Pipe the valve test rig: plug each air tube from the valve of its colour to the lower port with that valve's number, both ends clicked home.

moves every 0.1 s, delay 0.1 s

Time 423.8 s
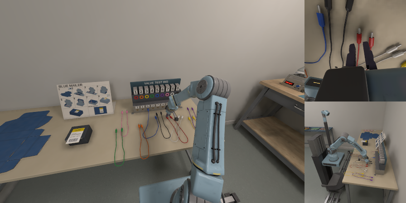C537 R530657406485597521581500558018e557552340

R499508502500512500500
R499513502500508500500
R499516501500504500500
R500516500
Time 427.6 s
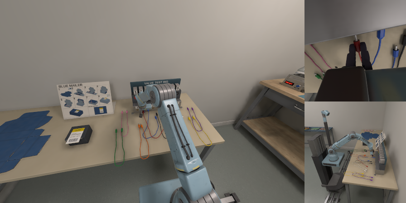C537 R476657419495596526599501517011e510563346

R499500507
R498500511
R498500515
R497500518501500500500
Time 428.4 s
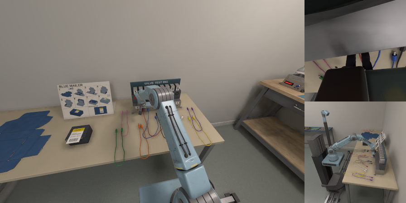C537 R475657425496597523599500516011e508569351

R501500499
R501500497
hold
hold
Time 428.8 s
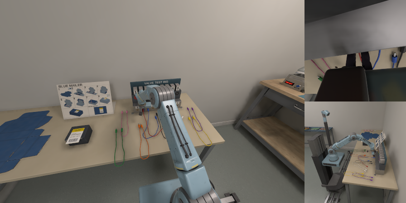C537 R475657424495596526599501517011e509567349

R501499497500500500514
hold
hold
hold
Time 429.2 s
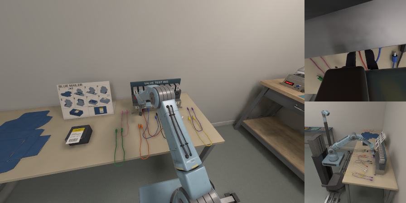C537 R475657423494596526598501517025e509566349

R501498499
R502489493
R507481487501500500500
R523486480504498501500
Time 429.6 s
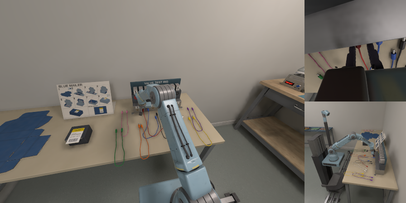C537 R476654421494596526598501517026e510565347

R539498477507495502500
R547504475509494502500
R546506475509494502500
R539506479507495502500
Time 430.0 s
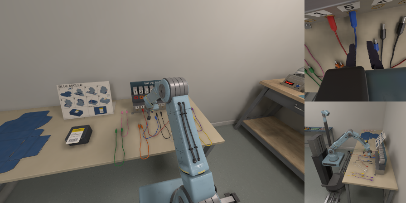C537 R492653411490593536597501524026e519552340

R532505484505496501500
R519503490
hold
R500500501500500500500
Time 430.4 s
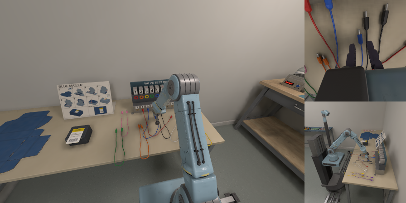C537 R504655406487590542596501528026e527547336

hold
R500500501500500500492
R499502503500502500500
R498504505500504500500
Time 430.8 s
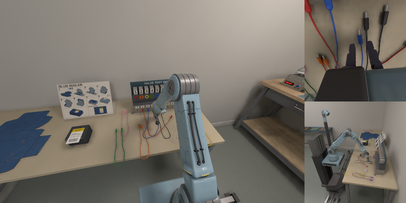C537 R504655406487590542596501528022e527547336

R498510504
R499517502
R500520501
R500518500
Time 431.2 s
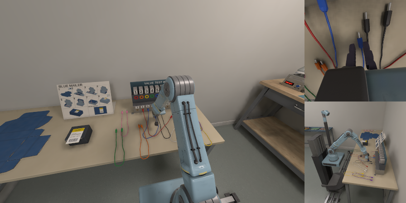C537 R503660407488590542597501525018e524550339

R501511500
R502507500
R503503501
R502502500
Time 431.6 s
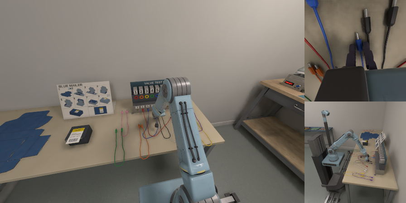C537 R504665408488590542597501525018e522553342

hold
R500501500
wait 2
R500501500500500500482
hold
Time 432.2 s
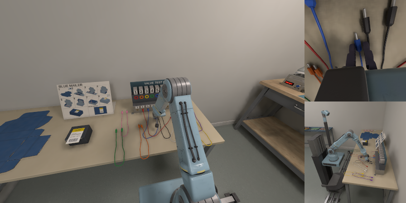C537 R504665408488590542597501525018e522553342

hold
hold
hold
hold
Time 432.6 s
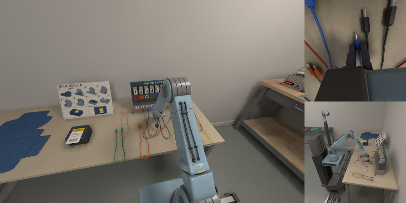C537 R504665408489590543597500525012e522553342

R500493500
R502480499
R505466506500502500500
R507459519500503500500
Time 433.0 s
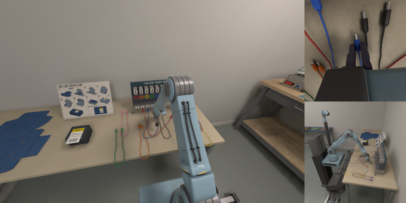C537 R505659408489590542597501525011e524551340

R508457530501503500500
R510456534501503501500
R509455534501503501500
R508458534501503500500
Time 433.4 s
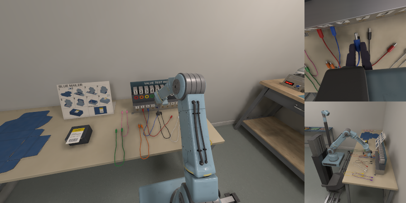C537 R508640420490589544598501520011e532546337

R505469533501503500500
R501487531
R499499523
R498502511
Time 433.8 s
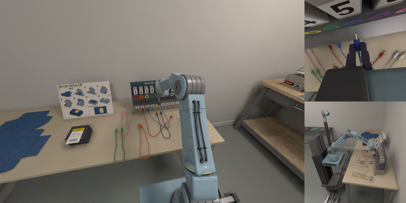C537 R510630434491589545599501517011e534549340

hold
hold
hold
R500501502
R499502505
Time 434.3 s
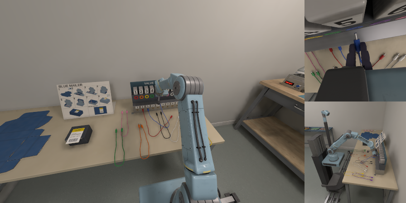C537 R510630435491589545599501517011e534551342

R498502507
R498500508
R498500511
R498500515500500500500
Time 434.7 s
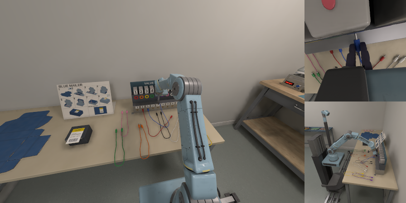C537 R509631438491589545599501517011e533553344

R497501519
R497501520
R497501520
hold
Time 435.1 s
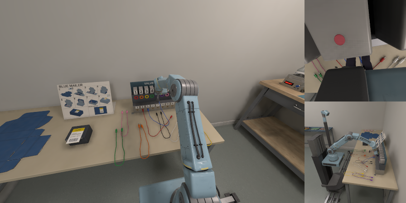C537 R508630442492591542599501516012e532558348

hold
R499501507
R500501500
R501501498
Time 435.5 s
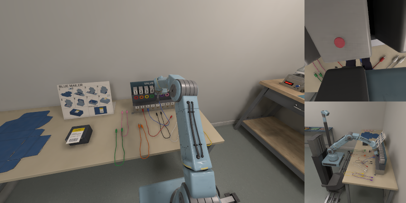C537 R508630442492590542599501516011e532557347

hold
hold
R500500498500500500514
hold
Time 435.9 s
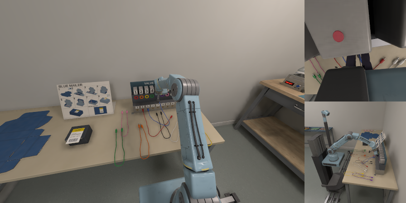C537 R509630441491589545599501517011e533556346

hold
hold
R500498499
R499489494e504493494
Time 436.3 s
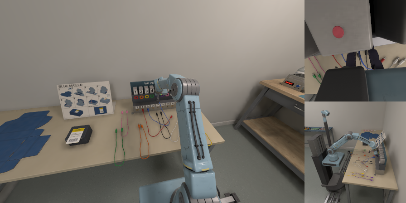C537 R509630441491589545599501517026e533555345

R497481487
R489486474498498499500
R479497463496496499500
R475507458496495499500
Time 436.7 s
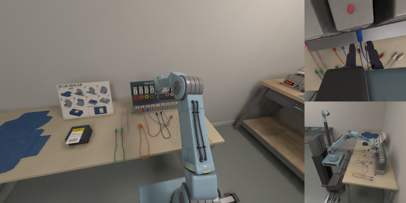C537 R506625434491590544598501518026e533550340

R475513458496496499500
R474516458496496499500
R474517458496495499500
R476519460496495499500
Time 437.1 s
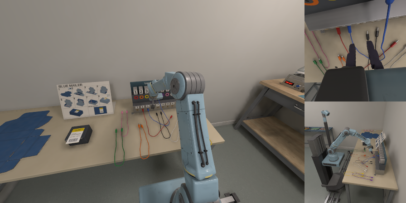C537 R495630416490592538597500524026e528543332

R476521460495495498500
R477525462495495498500
R477528463496495499500
R479531466496495499500
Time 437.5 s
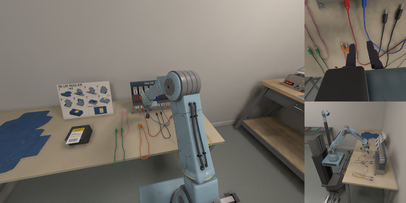C537 R485639399490594531595500532026e522541328

R481532467496496499500
R483529472496496499500
R486522478497497499500
R493512488
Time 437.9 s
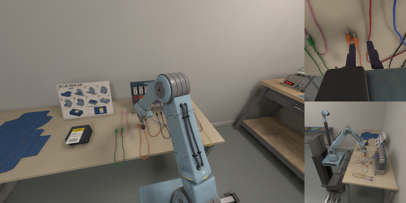C537 R477652385489596525593501538026e514543329

R498505495
R500501499500499500500
hold
hold
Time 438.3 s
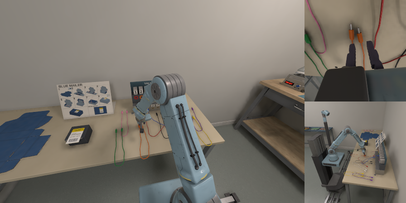C537 R475656381489597524592501539026e511544329

R503501498500498500492
R506503495500496500500
R505511496
R502519499
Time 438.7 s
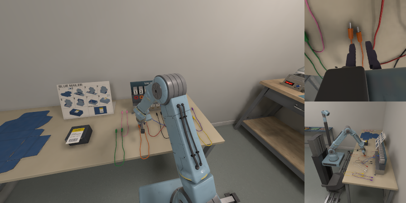C537 R476656380489597523591501542018e512544329

R500521500
R500516500
R498508505
R496503509
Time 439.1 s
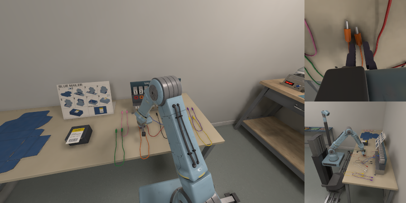C537 R477664380488597523590501543018e509548332

R497502508
R499503504
hold
hold
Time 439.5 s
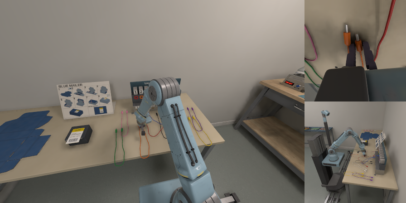C537 R476665383489597523591501543018e509550334

R501501500500500500482
hold
hold
hold
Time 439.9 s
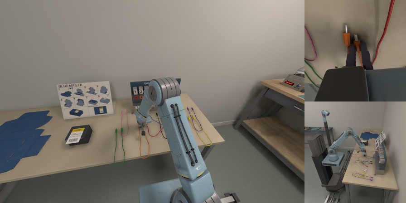C537 R476665383489597523591500543012e509550334

hold
hold
R500499499
R502488497
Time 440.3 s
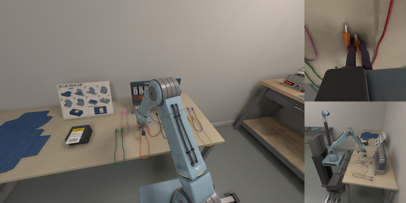C537 R476665383489597523591500542011e509550334

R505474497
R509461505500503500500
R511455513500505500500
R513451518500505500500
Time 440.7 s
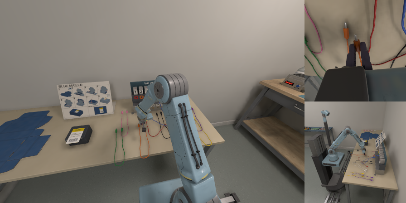C537 R479653384489597524592500540011e514544330

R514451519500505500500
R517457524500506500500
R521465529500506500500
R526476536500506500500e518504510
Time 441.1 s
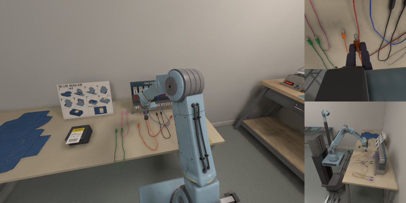C537 R485633393491597525595500532011e523538324

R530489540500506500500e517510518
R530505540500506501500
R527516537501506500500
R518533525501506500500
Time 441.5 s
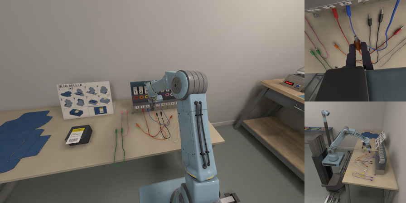C537 R498631410493597525597501524013e529542331

R508546513501506500500
R501551508
R498549510
R497535516500501500500
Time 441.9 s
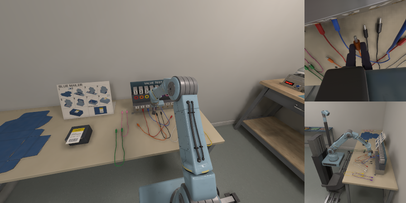C537 R501650416495596526598501517011e528551341

R496520519
R497508512
hold
hold
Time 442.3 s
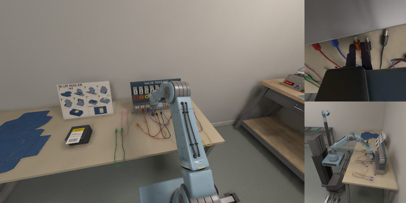C537 R500657422495596526599501516011e526560348

R500499500
hold
hold
R497505489
R495510480499501500500
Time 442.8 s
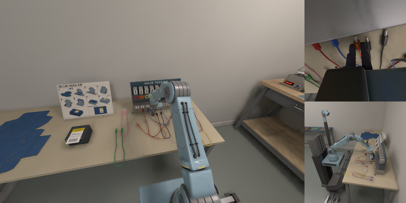C537 R500657422495596526599501516011e526560348

R495515484
R499518494
R500513498
hold
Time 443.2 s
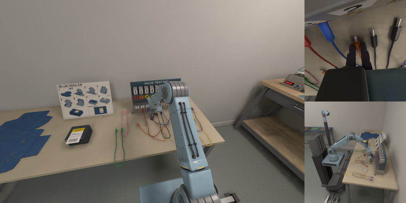C537 R498664417495597526599501515012e523560348

hold
R499503500499500500510
R499504500499500500506
R499504500500500500500
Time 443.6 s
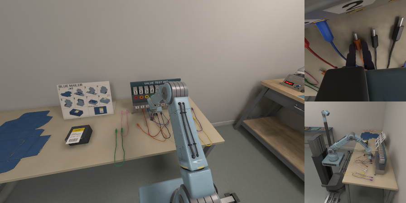C537 R498665416495597525599501515019e523561348

R499502500
hold
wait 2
R500501500500500500482
hold
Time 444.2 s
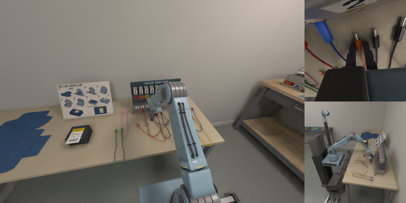C537 R498665416495597525599501515018e522561349

hold
hold
hold
hold
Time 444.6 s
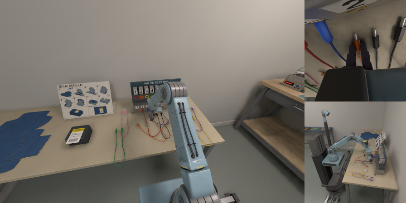C537 R498665416496597525599501515012e522561349

R500494501
R500483503
R503478509
R506484515501499500500
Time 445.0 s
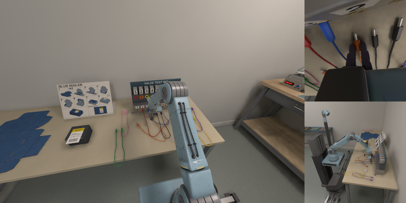C537 R498662417495597525599501515011e523560348

R506492515
R503496508
hold
R500501500
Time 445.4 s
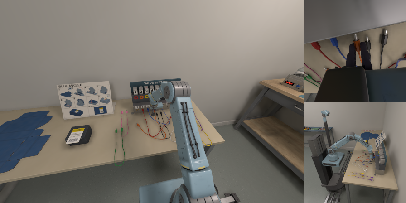C537 R500657422495596526599501516011e525560348

hold
hold
R500500502
R499500505
